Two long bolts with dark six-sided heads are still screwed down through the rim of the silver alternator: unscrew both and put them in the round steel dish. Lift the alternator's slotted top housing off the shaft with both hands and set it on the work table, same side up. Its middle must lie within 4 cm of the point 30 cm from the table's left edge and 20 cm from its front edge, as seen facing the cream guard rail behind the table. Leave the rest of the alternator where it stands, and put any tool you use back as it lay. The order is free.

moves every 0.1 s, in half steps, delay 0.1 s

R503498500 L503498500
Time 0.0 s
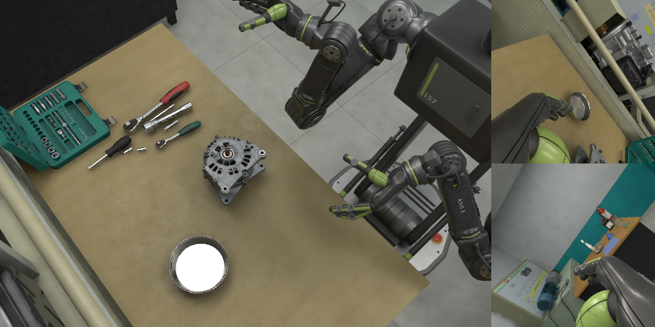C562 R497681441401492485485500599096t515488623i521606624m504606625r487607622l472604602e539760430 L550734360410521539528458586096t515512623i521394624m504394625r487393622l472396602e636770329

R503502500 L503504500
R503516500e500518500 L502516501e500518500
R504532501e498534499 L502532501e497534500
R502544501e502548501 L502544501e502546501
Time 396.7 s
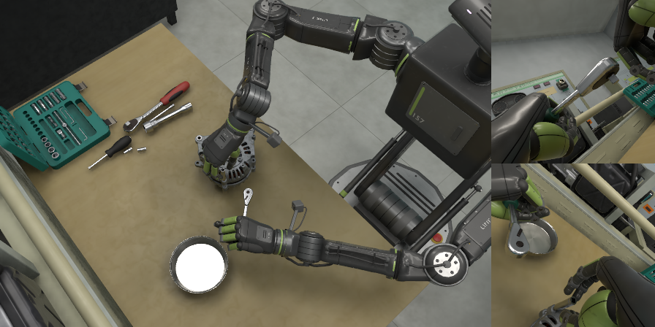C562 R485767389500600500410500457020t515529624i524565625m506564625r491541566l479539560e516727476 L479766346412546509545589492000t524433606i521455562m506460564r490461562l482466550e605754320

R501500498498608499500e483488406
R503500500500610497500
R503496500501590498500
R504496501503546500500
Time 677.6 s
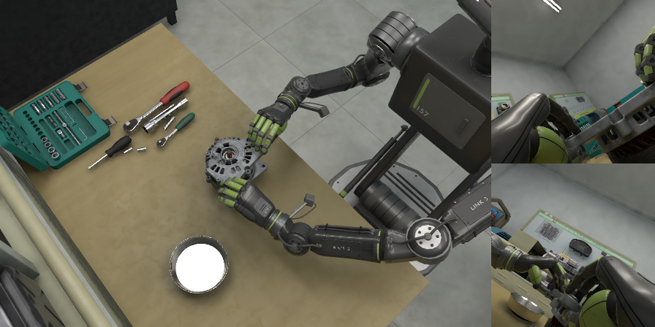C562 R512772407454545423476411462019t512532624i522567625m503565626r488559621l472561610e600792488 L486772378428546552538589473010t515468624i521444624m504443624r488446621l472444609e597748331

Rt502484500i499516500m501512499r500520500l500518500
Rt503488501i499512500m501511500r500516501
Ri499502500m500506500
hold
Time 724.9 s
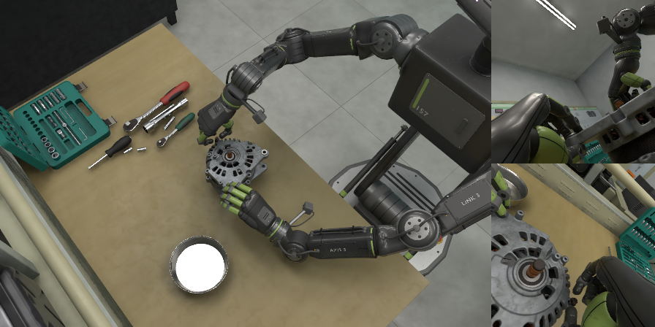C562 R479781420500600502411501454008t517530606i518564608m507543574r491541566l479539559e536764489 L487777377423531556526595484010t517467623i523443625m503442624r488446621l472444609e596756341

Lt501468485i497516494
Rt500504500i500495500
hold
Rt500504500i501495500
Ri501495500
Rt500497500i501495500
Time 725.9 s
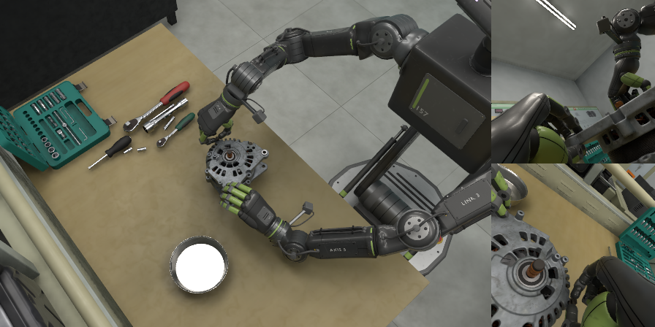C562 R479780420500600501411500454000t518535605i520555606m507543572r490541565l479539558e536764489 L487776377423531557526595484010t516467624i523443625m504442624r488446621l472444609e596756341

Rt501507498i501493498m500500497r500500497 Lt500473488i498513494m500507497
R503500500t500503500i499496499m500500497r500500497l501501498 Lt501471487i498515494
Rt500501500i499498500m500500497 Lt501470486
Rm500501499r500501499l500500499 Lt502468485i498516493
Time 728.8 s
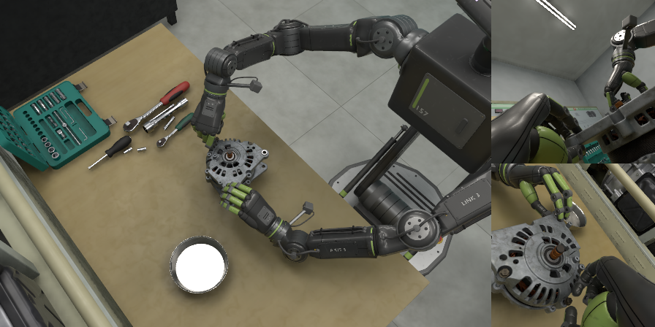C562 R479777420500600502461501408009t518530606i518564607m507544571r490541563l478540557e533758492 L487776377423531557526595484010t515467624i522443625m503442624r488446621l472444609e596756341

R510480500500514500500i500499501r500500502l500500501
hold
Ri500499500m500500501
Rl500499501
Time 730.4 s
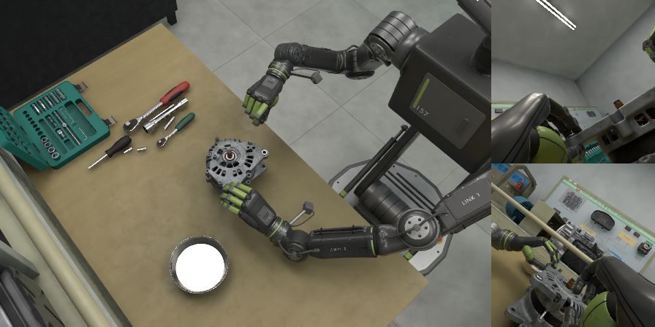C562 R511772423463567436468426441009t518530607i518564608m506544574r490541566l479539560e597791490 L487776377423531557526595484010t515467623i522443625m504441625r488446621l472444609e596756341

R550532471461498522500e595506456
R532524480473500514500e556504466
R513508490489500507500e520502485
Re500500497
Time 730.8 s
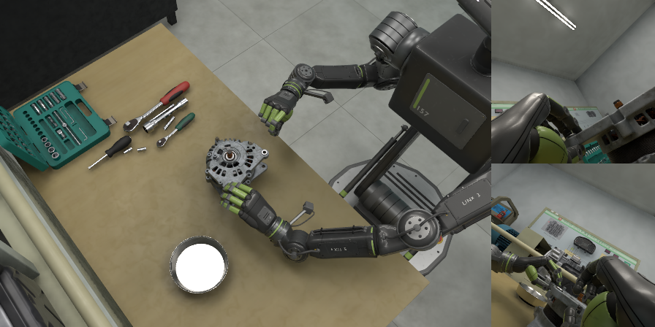C562 R517776418456548424477412458009t518530607i518564608m506544574r490541566l479539560e611792483 L487776377423531557526595484010t515467623i521443625m504441625r488446621l472444609e596756341

hold
hold
Rt500499502i499502503m500500502
Rt500490512i498513514m499502517r500498509l500499503
Rt500474517i500528517m498521540r499502531l501499520
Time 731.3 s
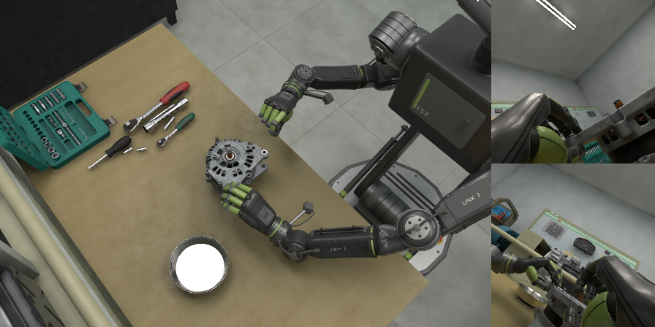C562 R517776418456548424477412457010t518529608i517566611m506543576r490540567l479539560e611792483 L487776377423531557526595484010t515467623i521443625m504441625r488446621l472444609e596756341

Rt499464513i501535510m498545546r497538553l498518543
Rt498470505i502525502m499554532r496560544l491552542 Lt503468485m500509496
Rt498483499i504510500m500541511r499555521l491562521
Ri504504499m500523500r500532502l495542501
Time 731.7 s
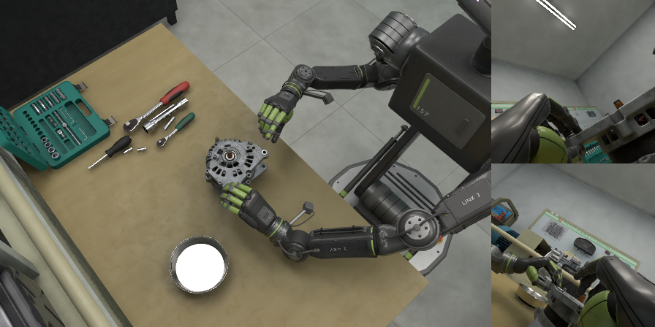C562 R517776418456548424477412457091t516491624i518604625m504592626r487584623l474572609e611792483 L487776377423531557526595484010t515467623i521443625m504442624r488446621l472444609e596756341

Rr501515498l500521493
hold
Ri500501500m500501500
R500498497t499515501i500485501m500488500r500489500l501490505
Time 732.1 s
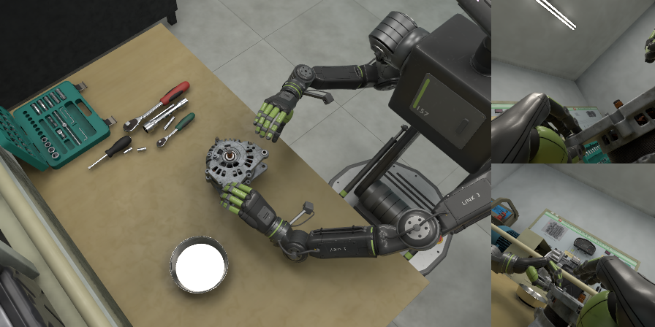C562 R517776418456548424477412457096t516488623i521606624m504606625r488606622l472602603e611792483 L487776377423531557526595484010t515467624i521443625m504442624r488446621l472444609e596756341

R496498492t499517501i500483501r500488500l500490505e490498510
R494498488t500515501i500487500m500488500r500488500l500489504e486496517
R496498486t500513500i500488500m500488500r500489500l500488502e486496517
R496496486t500512500i500487500m500488500r500488500l500488501e486496514
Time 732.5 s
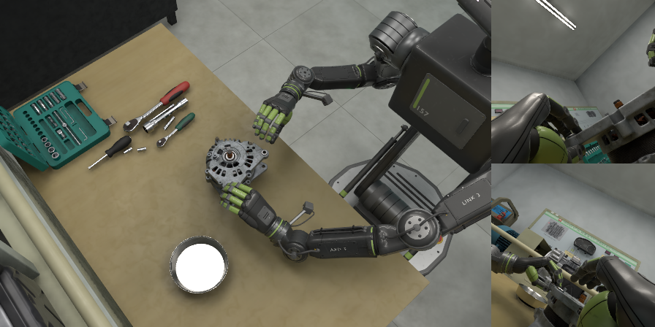C562 R516776417456548424477412457071t515505624i521589625m504593625r488593622l472590609e608792486 L487776377423531557526595484010t515467624i521443625m504442624r488446621l472444609e596756341

R496496486t500506500i500493500m500488500r500488500l500495500e483496515
R494498488t500504500i500495500m500495500r500494500l500497500e483496515
R494498485t500503500m500495500r500495500e483496515
R497498487t500502500m500499500r500497500e487498510
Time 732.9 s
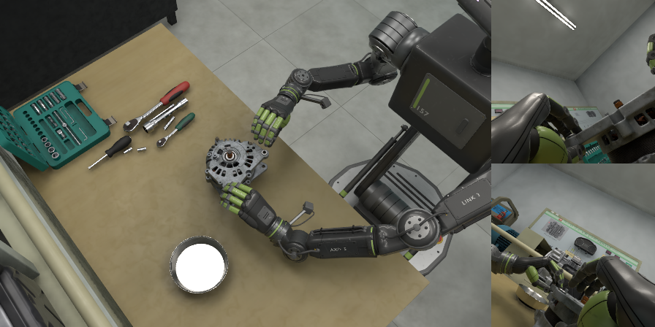C562 R514776414457548424477412457050t515515624i521578625m504581625r488581622l472581609e605791489 L487776377423531557526595484010t515467624i521443625m504442624r488446621l472444609e596756341

R499498494t501514498i500492499m500495499e493500505
Rt500504500i500497500m500499500
Rt500498500i500502500m500498500
hold
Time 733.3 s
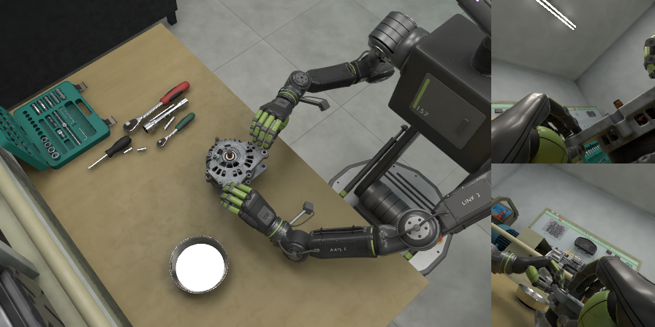C562 R514776413457548424477412457037t515523624i521573625m504577625r488578622l473580609e604791490 L487776377423531557526595484010t515467624i521443625m504442624r488446621l472444609e596756341

R499496494
R494496485
R491498477
R489498476
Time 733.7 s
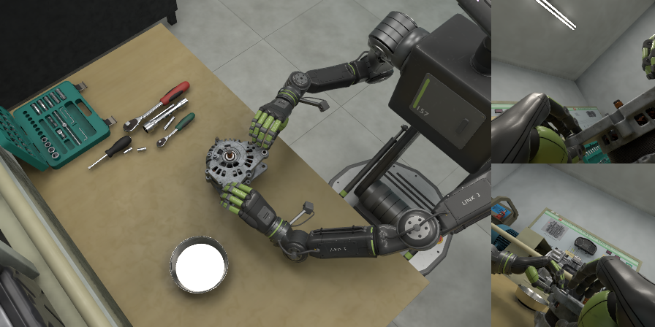C562 R513776411457548424477412457045t515517624i521577625m504577625r488578622l473580609e602792489 L487776377423531557526595484010t515467624i521443625m504442624r488446621l472444609e596756341

R491498480
hold
hold
R503496500
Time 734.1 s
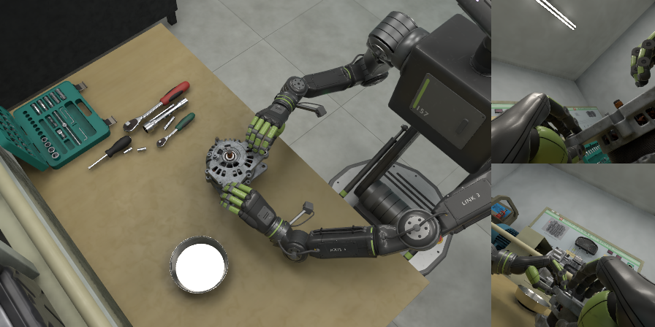C562 R511776408457548424477412457045t515517624i521577625m504577625r488578622l473580609e599792488 L487776377423531557526595484010t515467624i521443625m504442624r488446621l472444609e596756341

hold
hold
Rt500505500i500495500m500496500r500495500l500496500
hold
Ri500495500m500496500r500495500l500496500
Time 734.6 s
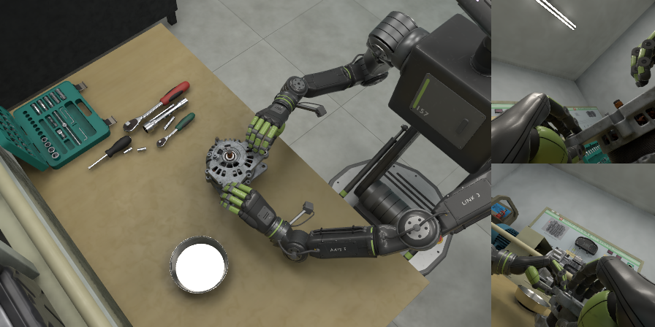C562 R511776408457548424477412457038t515520624i521573625m504574625r488574622l472576609e599792488 L487776377423531557526595484010t515467624i521443625m504442624r488446621l472444609e596756341

Rt500504500i500496500m500496500r500495500l500496500
Ri500496500m500496500r500495500l500496500
Rt500503500i500496500m500496500r500495500l500496500
Rt500504500i500496500m500496500r500495500l500495500
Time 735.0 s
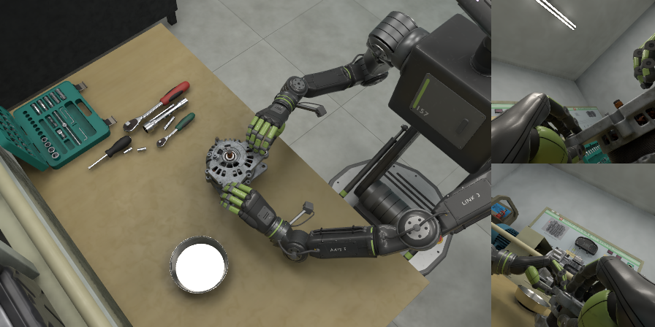C562 R511776408457548424477412457029t515524624i521568625m504569625r488568622l472572609e599792488 L487776377423531557526595484010t515467624i521443625m504442624r488446621l472444609e596756341

Ri500496500m500496500r500495500l500495500
Rt500504500i500496500m500496500r500495500l500495500
Rt500504500i500501500m500496500r500495500l500494500
Rt500504500i500501500m500496500r500495500l500494500
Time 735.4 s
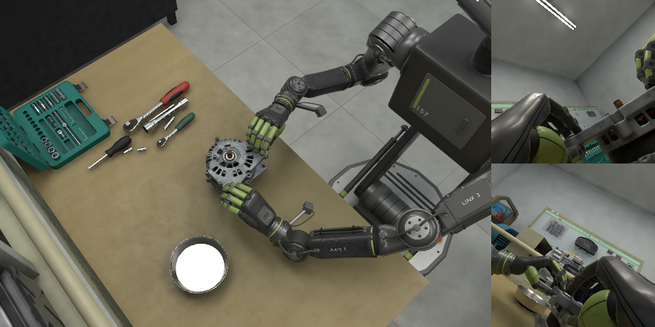C562 R511776408457548424477412458021t515529624i521566626m504564625r488562622l472565610e599792488 L487776377423531557526595484010t515467624i521443625m504442624r488446621l472444609e596756341

Rt500504500m500496500r500495500l500494500
Rt500504500m500495500r500495500l500494500
Rt500505498i500497499m500499499r500499499l501500500
Rt501519493i499489497m500496497r500501499
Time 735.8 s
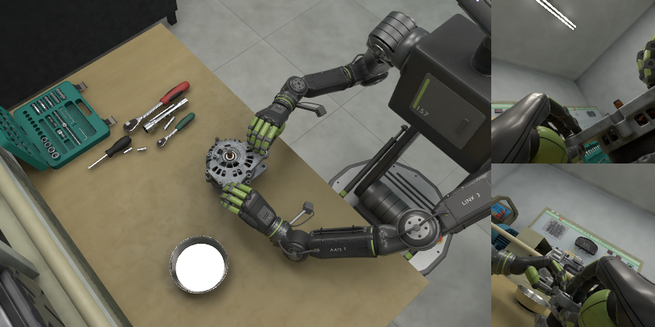C562 R511776408456548424477412458018t515531625i521567625m504562626r488558622l472559610e599792488 L487776377423531557526595484010t515467624i521443625m504442624r488446621l472444609e596756341

Rt503531486i499483494m500492495
Rt504534484i499481494m501489496r500495498
Rm501489496
Rm501488496
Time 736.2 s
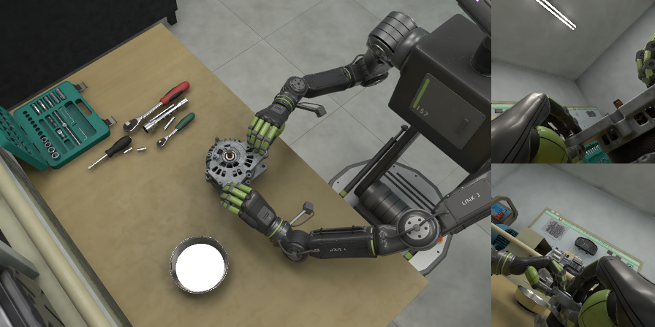C562 R511776408456548424477412458015t516534623i521565625m504562625r487558621l473561610e599792488 L487777377423531557526595484010t515467624i521443625m504442624r488446621l472444609e596756341

hold
hold
R504498498505500504500 L503496500500500500500
R504496498509500508500 L503494500502500501500
R504494498511498509500 L503494500502500504500
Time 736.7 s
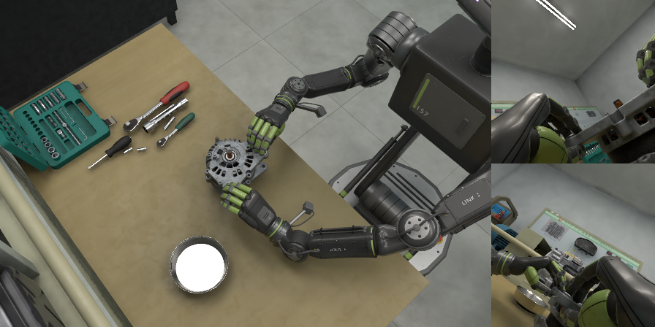C562 R511776408455547424480412457015t516533624i521565625m504562625r487557621l473561610e599792488 L487777377423530557526595484010t515467624i521443625m504442624r488446621l472444609e596756341

R504494498511498509500 L503492500
R504494498510500510500t502533484m500489495r501499500 L503492500502500501500
R504494498510500510500 L504492498503500503500
R504494498511500509500 L504494498
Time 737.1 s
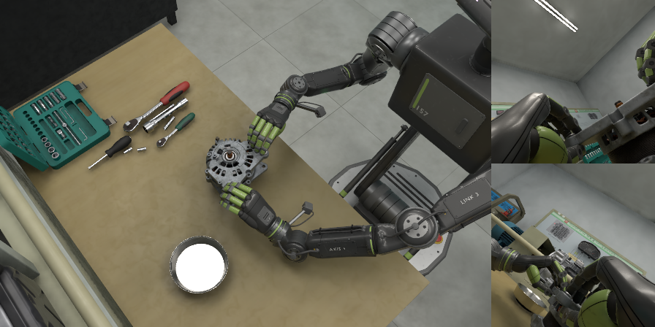C562 R511775408452548427486414452015t517533624i520565625m504561625r488555620l473561610e598792489 L487776377423528557524596486010t515467623i521443625m504442624r488446621l472444609e596757343

R504494498511500509500 L503494500500500503500
R504494498 L503494500500500503500
Rt499534483i500481493m501492496 L504494498
hold
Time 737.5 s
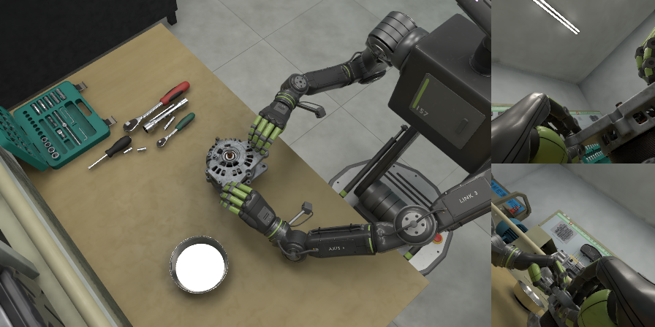C562 R511774407449549429490415448014t519533624i520565625m504559624r488555620l473561610e598791490 L487776377422526557523596486010t515467623i521443625m504442625r488446621l472444609e596757344

hold
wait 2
R504496498506498502500t498533484 L504494498502500501500
R504494498506498505500 L504494498503500503500
R504492498508498506500 L504492498503500505500
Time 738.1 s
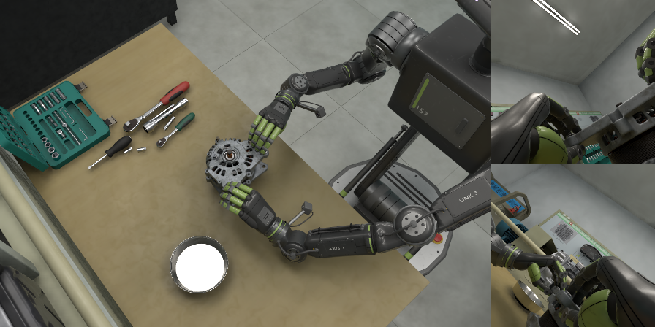C562 R511774407449549430492416447014t518533624i520565625m504559624r488555620l473561610e597791490 L487775377422525558522597487010t515467623i521443625m504442625r488446621l472444609e595757344

R504492498508500506500t497534484m500493497
R504492498508500506500 L504492498502500504500
R504490498508500506500 L504492498505500504500
R504488498508498506500t495534483m501495498 L504492498505500504500
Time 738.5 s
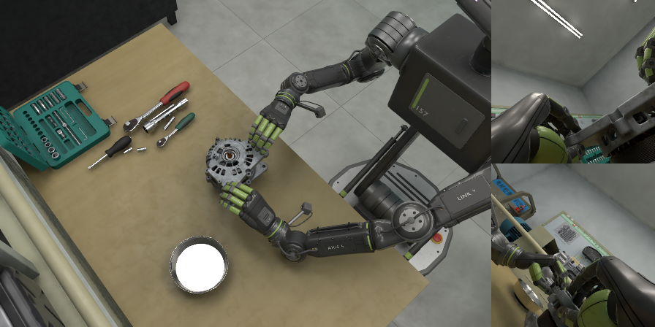C562 R511774407447550432495417444014t519532624i519565625m504558624r488555620l473561610e596791491 L487775377422522558519598489010t515466623i521443625m504441625r488446621l472444609e594757348

R504488498506498508500 L504492498502500504500
hold
R506490499503500503500t493535483m500497499
hold
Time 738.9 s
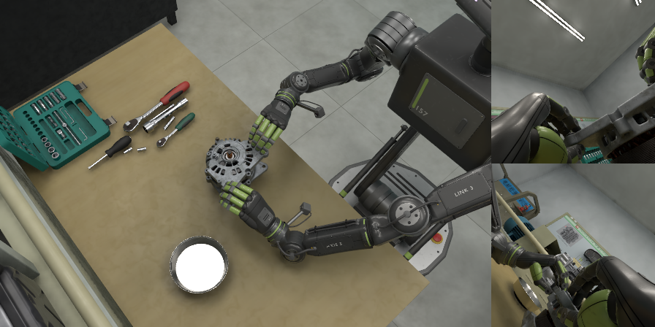C562 R511773407445550433498419442014t520531624i519564625m504557623r488555620l473561610e596791492 L487774377421520558518598491009t515466623i522443625m504441625r488446621l472444609e594757350

hold
Rt492536482m500498499
hold
R504494501498500496500 L506496499500500500500
R503496503495500491500t491536482 L506498499498500499500
R503500503493498489500
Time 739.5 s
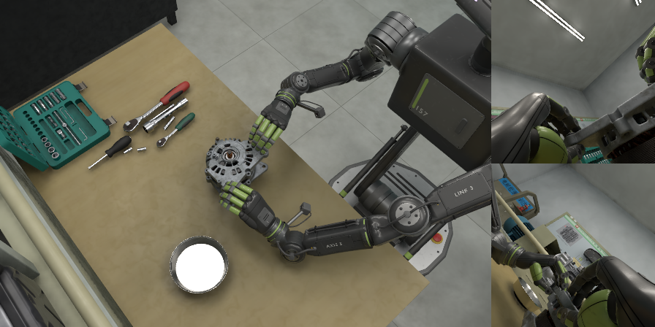C562 R511773407446550432495418444014t519531624i519564625m504557623r488555620l473561610e597791491 L487774377421520558518598490009t515466623i522443625m504441625r488446621l472444609e594757349

R502502501492498488500 L504498498497500497500
R502504501492500488500 L504500498
R502506501493500486500 L504500498497500497500
R500508500493500486500 L503502500498500496500
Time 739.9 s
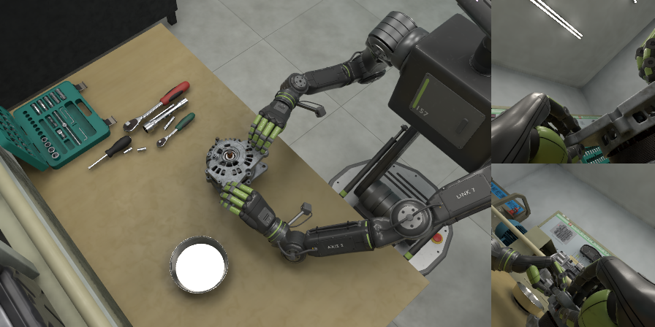C562 R511774408450548428488414450014t516532624i519565625m504559624r488555620l473561610e598792489 L487775377422523558520597489009t515466623i522443625m504441625r488446621l472444609e595757347

R501508498493500486500t494534483m501494498 L503500500
R500508500493500486500 L503500500497500497500
R500510500494498488500 L501500498497500497500
R500506500498498493500
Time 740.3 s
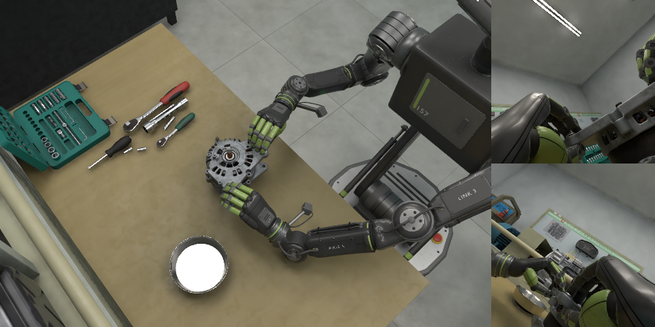C562 R511775408455547424479412457014t513533624i520564625m504561624r488557621l473561610e600792487 L487776377422525557522597487010t515466623i521443625m504442625r488446621l472444609e595757346

Rt498533484i501483494r500496499 L501498498
hold
hold
Rt498525489i499488496m500494498r500497499
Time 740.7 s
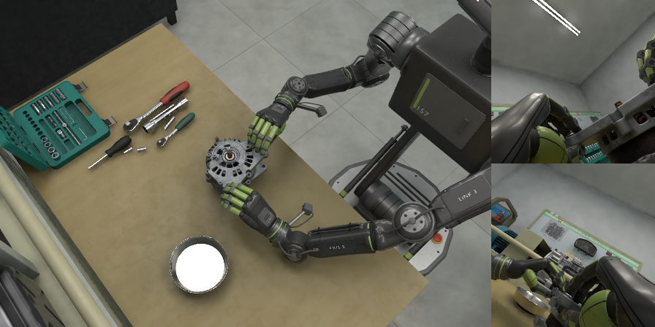C562 R511775408456547423478412459014t512533624i522564625m504561624r488557621l473561610e600793487 L487777377422525558522597487010t515466623i521443625m504442625r488446621l472444609e595757346

Rt499509497i499496499m500498499r500499500
Rt500499500i499501500m500501500r500501500l500501500
Rt500497500i500503500m500504500r500504500l500504500
R501502498501500498500t500496499i500505500m500506500r500505500l500506500
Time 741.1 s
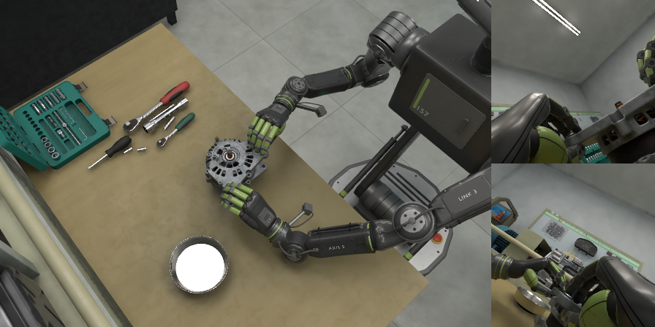C562 R511776408456548424478412458019t512530624i521566625m504562624r488559621l473562610e599792487 L487776377422525558522597487010t515466623i521443625m504441625r488446621l472444609e595757346

R501500498t501482500i500518501m500516501r500516500l499517500
Rt502477500i500526500m500517501r500521501l499521500
Rt502483501i500516500m500516501l500518499 Lt504469486i498518492m501510495
Ri500503499m500509500r500513500l501509499
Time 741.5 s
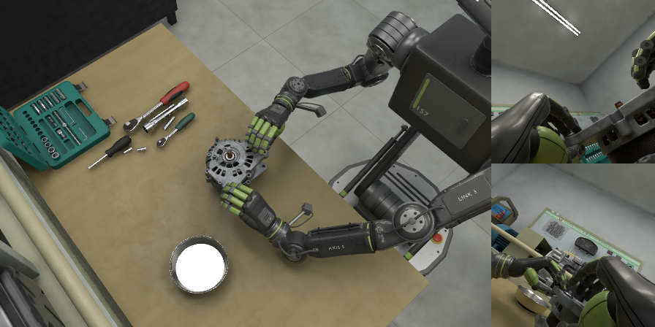C562 R511776408457548424477412458060t514510624i522589625m504581625r488579622l472584610e599792487 L487776377422525558522597487010t515466623i521443625m504441625r488446621l472444609e595757346

Rl501504500
hold
Rr500501500 Li502519491
Rl500501500 L501496498
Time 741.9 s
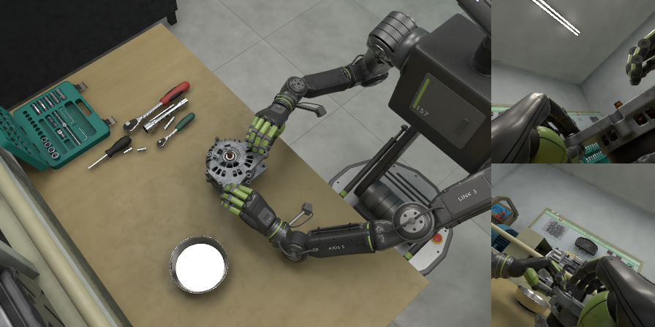C562 R511776408457548424477412458062t514508625i522586625m504585625r488586622l473589609e599792488 L487777377422526557522597487010t515467623i521443625m504442624r488446621l472444609e595757346

R504498501 Lt503468485i499517492
R505498504 Li493512494m500508496
R505498507
R505498507 Li496515493
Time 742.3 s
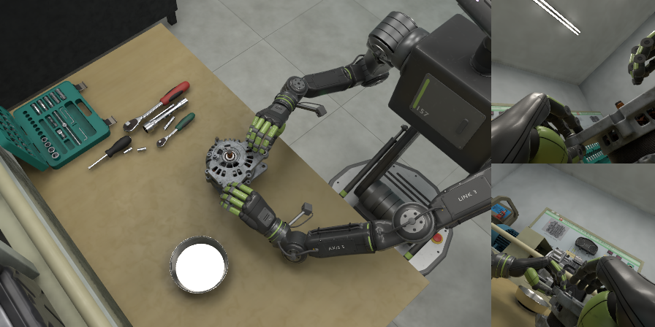C562 R511776408457548424477412458062t514508625i522586625m504585625r488586622l473589609e600792488 L487776377422526557522597487010t515467624i523443624m503442624r488446621l472444609e595757346

R500498510500504500500
R490500512502506501500
R486502514502508501500 Lt505468485i499517493
R486502514500508500500
